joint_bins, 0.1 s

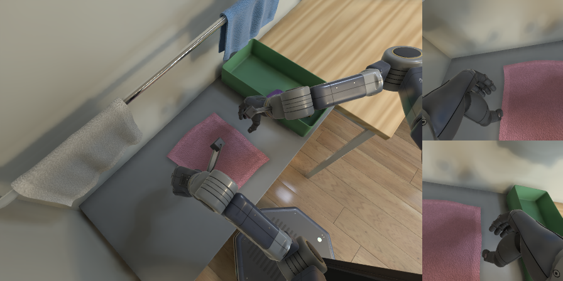R joints 52 69 -97 111 38 -79 95, 480 -159 98, 0 27 -96, 89 -45 -13, 42, tips 15 18 124, 21 75 125, 4 75 125, -13 76 122, -28 78 109. L joints -64 31 56 107 -30 -90 27, 481 89 99, -1 -27 -96, -88 -45 13, 42, tips 15 -19 124, 21 -75 125, 4 -76 125, -12 -76 122, -28 -77 109. Torso joints 560. Camera 315 171 775, 28 -28 -92, -74 -67 -3

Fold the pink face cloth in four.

127 130 128 124 130 137 117 112 128 128 128 128 128 128 128 128 128 128 128 128 128 128 128 132 128 126 125 133 133 118 112 128 128 128 128 128 128 128 128 128 128 128 128 128 128 128 128
